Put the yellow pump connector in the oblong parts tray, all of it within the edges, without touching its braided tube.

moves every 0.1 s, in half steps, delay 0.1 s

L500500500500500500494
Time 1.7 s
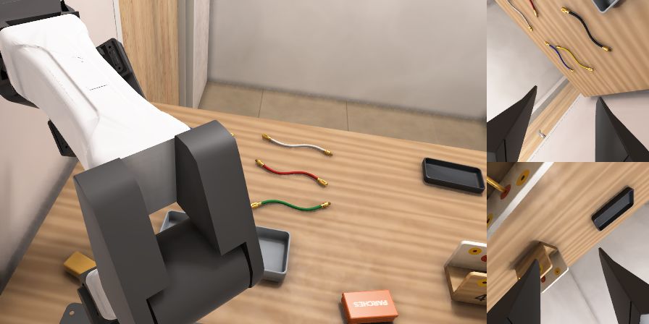C544 R635619364495582558422461549075 L471607370528574561415549480075

L502502513501506506500
L503504531503518515487
L513514561504536525500
L526528594506554536487
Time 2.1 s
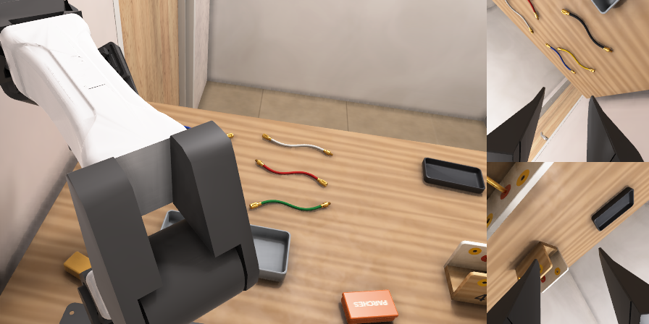C544 R635619364495582558422461549075 L473608371530575559413547484056

L532540619508568544500
L535548636516576549487
L532554642519580552500
L532560642523584553495
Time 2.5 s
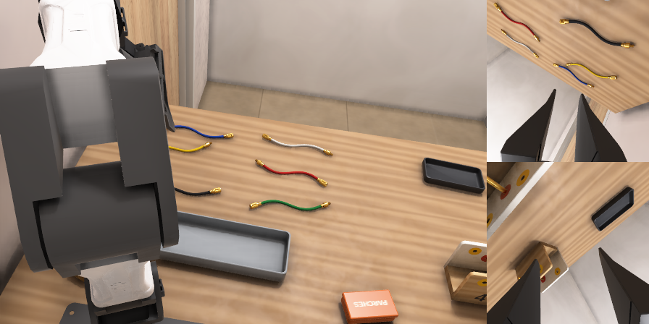C544 R635619364495582558422461549075 L481616386538581544408532520030

L535566636525588551500
L534574630526592549500
L531578611523586545500
L525580586518572536500
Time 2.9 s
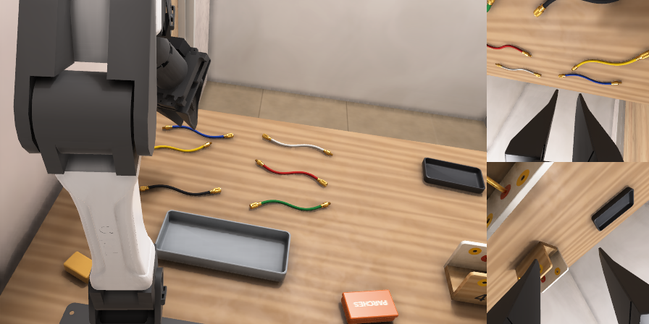C544 R635619364495582558422461549075 L487626401538586534417515554025

L516570558514552527500
L508552536
L502532525508518512500
hold
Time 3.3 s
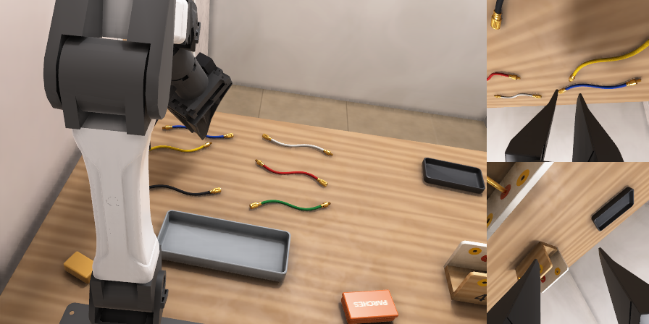C544 R635619364495582558422461549075 L490636408535589528432504573025

L500516512
hold
L501514504502504502500
L508512514504506501500
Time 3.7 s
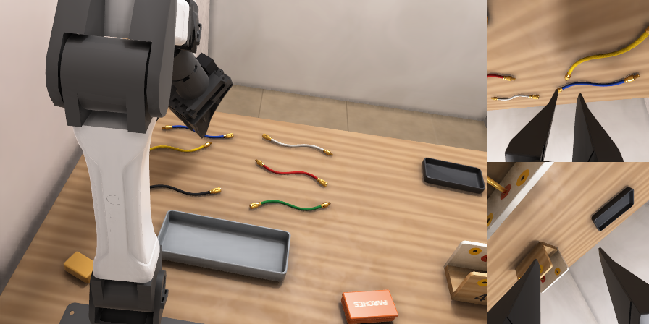C544 R635619364495582558422461549075 L490637410535589529433502574025

L515510527506508499500
L525520533507512497500
L535536533507518497500
L537546529507520497500
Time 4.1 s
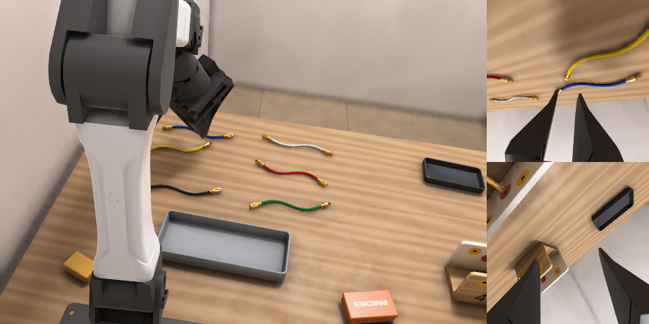C544 R635619364495582558422461549075 L491639411535589529435501576025

L533550522505520497500
L526550513502516498500
L515550505
L511546496498508500500
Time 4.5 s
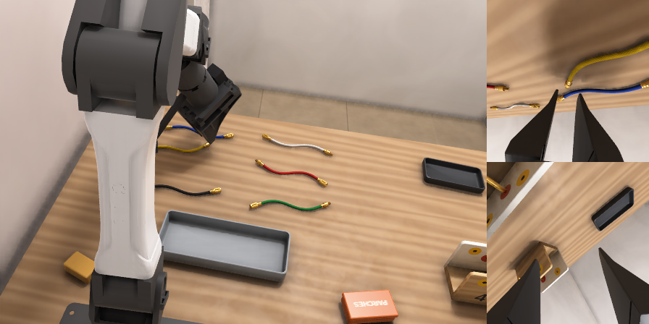C544 R635619364495582558422461549075 L494644414537588528439501580025

L509538494
L509530494
L509522495498504498500
hold
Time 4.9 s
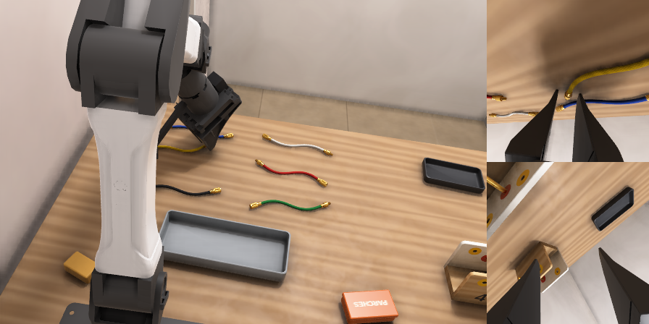C544 R635619364495582558422461549075 L495647413537589527440501580025

hold
L509518497498504498475
hold
hold
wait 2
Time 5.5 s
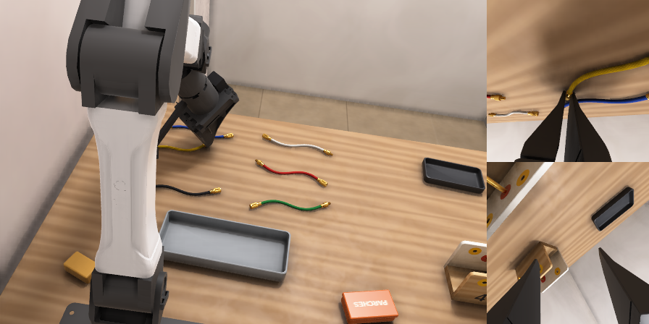C544 R635619364495582558422461549075 L495647414538588527440501580008

hold
L507496497500504498500
L508470501502504498500
L508426501504502499500
L508380501
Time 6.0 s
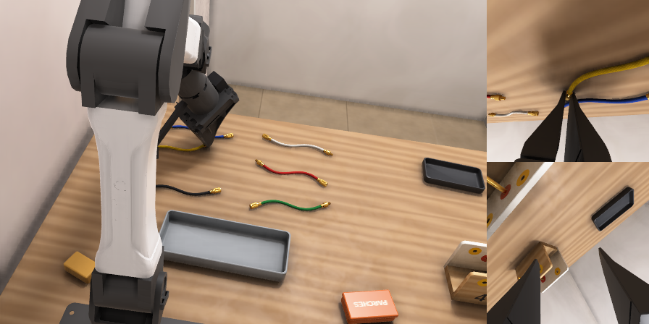C544 R635619364495582558422461549075 L495648414538588528440501580008

L509336504509506497500
L511314496509510497500
L514336456500516500500
L519378404489524502500
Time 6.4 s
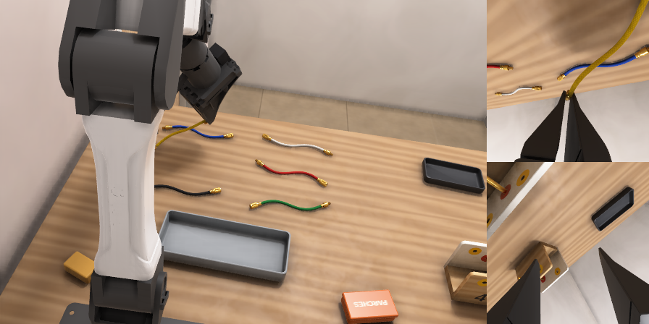C544 R635619364495582558422461549075 L495631417538587531441497580008

L524422354481530505500
L527450326479534506500
L525468315482534507500
L521484311484532509500
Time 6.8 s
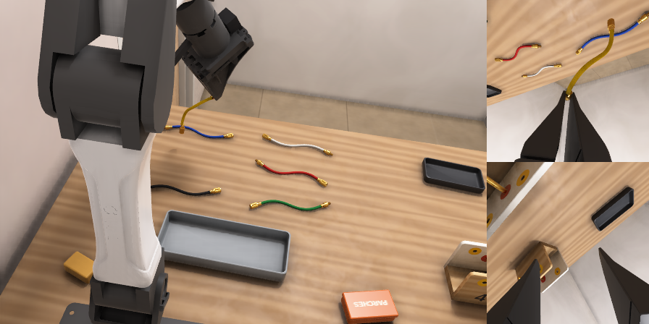C544 R635619364495582558422461549075 L499613402540588526451497587008

L521496315486530510500
L521502323488528508500
L518508332490526508500
L516512344492522509500
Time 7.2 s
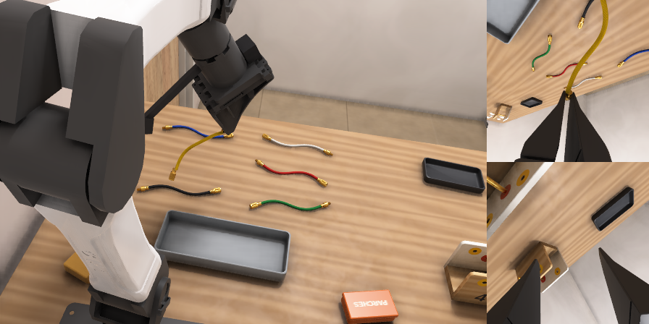C544 R635619364495582558422461549075 L503611380542589517464499593008

L514518364495518507500
L512522388495512507500
L508524422497506506500
L506524454499500504500
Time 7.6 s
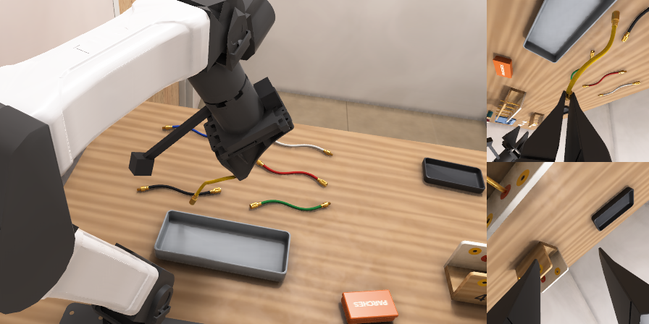C544 R635619364495582558422461549075 L507613357543590510480499598008

L502518478
L501512494502496502500
hold
hold
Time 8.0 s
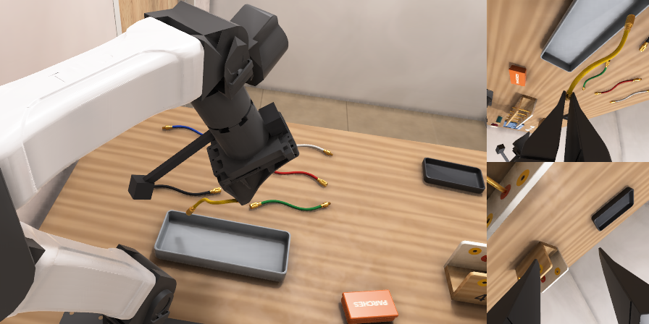C544 R635619364495582558422461549075 L508615352541591508480500598008

hold
hold
hold
hold
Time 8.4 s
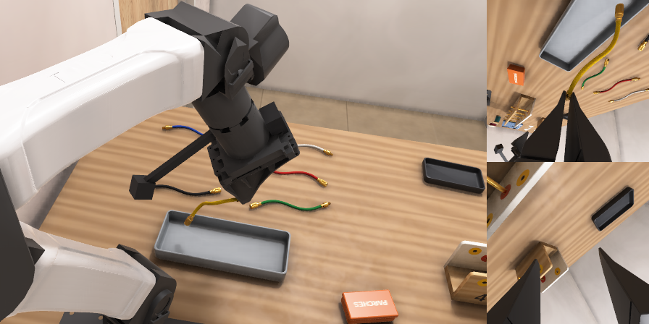C544 R635619364495582558422461549075 L508615353541591509480500598008

hold
hold
hold
hold
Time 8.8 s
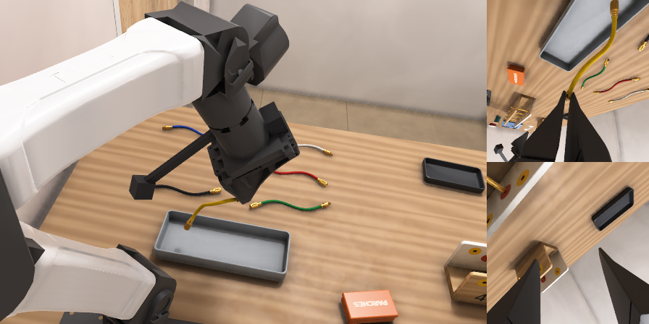C544 R635619364495582558422461549075 L508615353541591509480500598008

hold
hold
hold
hold
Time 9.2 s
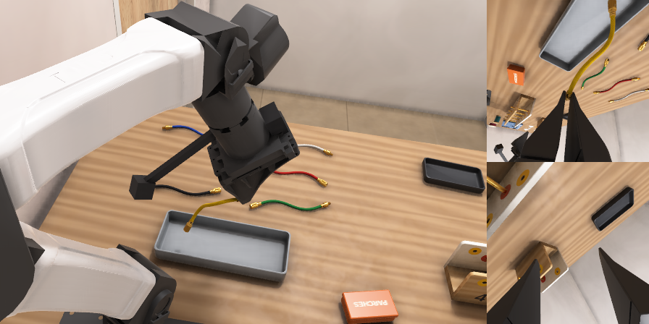C544 R635619364495582558422461549075 L508615353541591509480500598008

hold
L505524507504498499500
L512544512507498497500
L530572515507498495500
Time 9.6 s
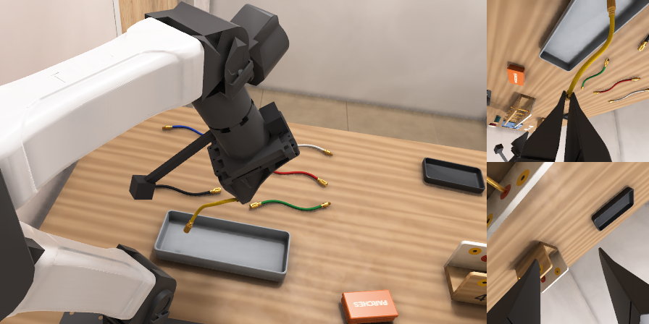C544 R635619364495582558422461549075 L508615353541591509480499598008

L550590517
L564596517509498494500
L568596518507496493500
L556590514507494493500
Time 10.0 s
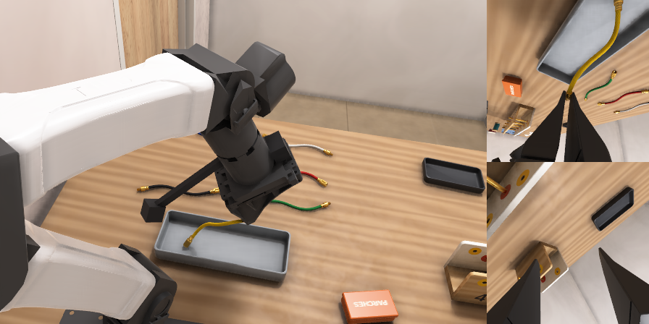C544 R635619364495582558422461549075 L512627352541591508481500598008

L543582512505492495500
L527572507505494497500
L513560504502494500500
L506546503
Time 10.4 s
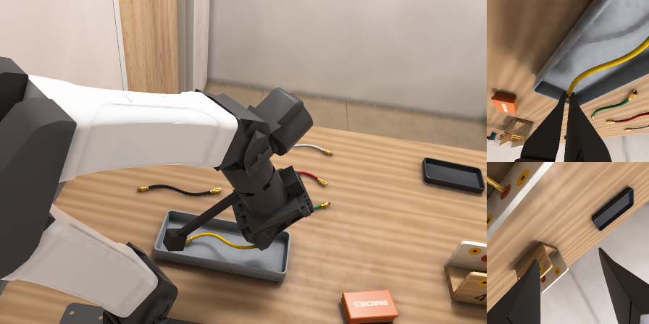C544 R635619364495582558422461549075 L517642352541591507481501598008

L504532503502496500500
L504522501
L504514501
hold
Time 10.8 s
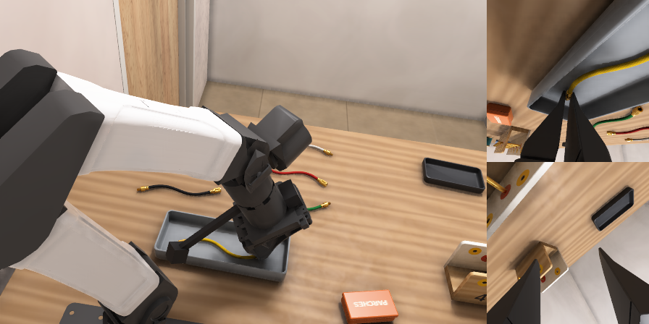C544 R635619364495582558422461549075 L517646352540591508480501598008

hold
hold
hold
L497510495498498502511
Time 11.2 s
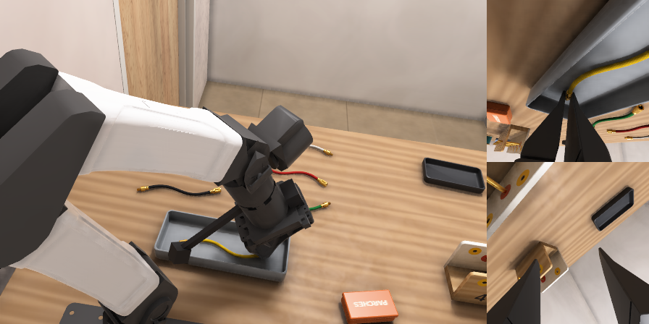C544 R635619364495582558422461549075 L518646352541591509479500598008

hold
hold
hold
L497506495
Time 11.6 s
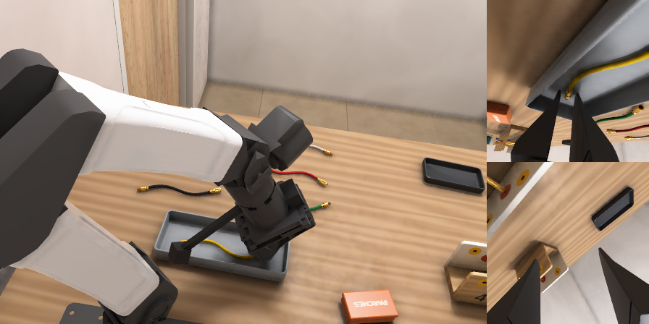C544 R635619364495582558422461549075 L518646352541591509479500598019

L498492498500500502500
L500470500500500500500
L496434499
L492398499500502498500
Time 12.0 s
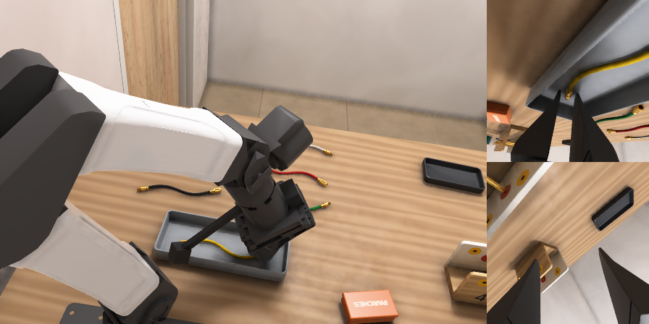C544 R635619364495582558422461549075 L518646352541591509479500598019

L484372497
L472370489
L452384475
L441404467490504508540
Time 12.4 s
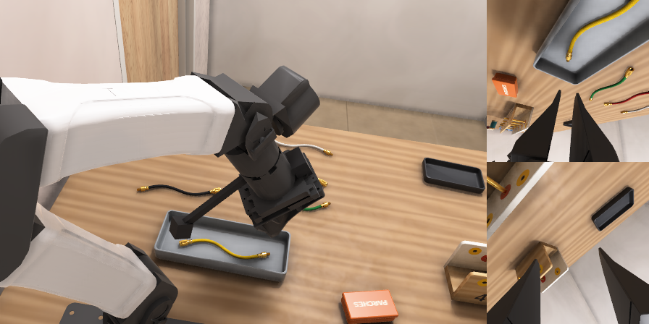C544 R635619364495582558422461549075 L519629355545588513479496598019

L441422465488504508540
L449438467488504508540
L463460471
hold
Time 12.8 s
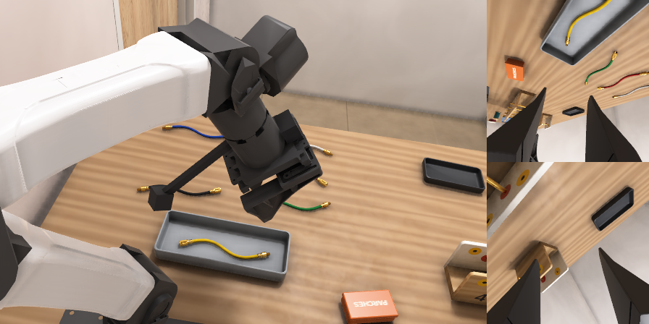C544 R635619364495582558422461549075 L512616353544589512478497598059

hold
hold
hold
hold
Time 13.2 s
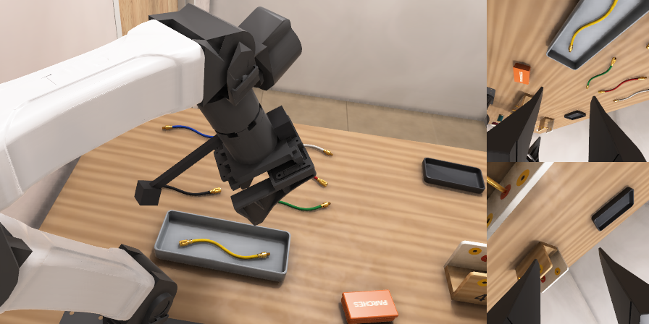C544 R635619364495582558422461549075 L510614350541591509480500598060

hold
L500490500
hold
hold
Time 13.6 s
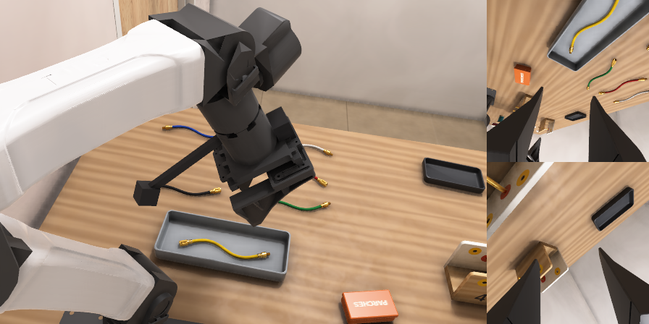C544 R635619364495582558422461549075 L509614350541591508480500598060

hold
hold
hold
hold
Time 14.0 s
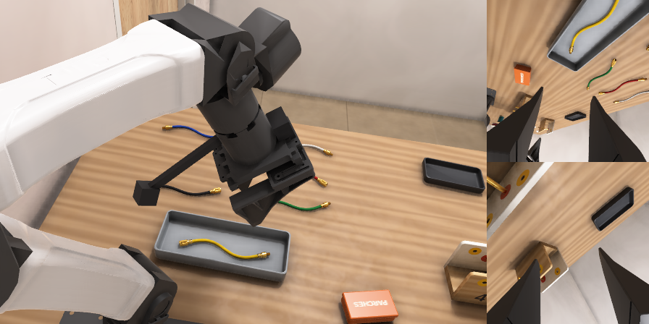C544 R635619364495582558422461549075 L509614350541591508480500598060

done
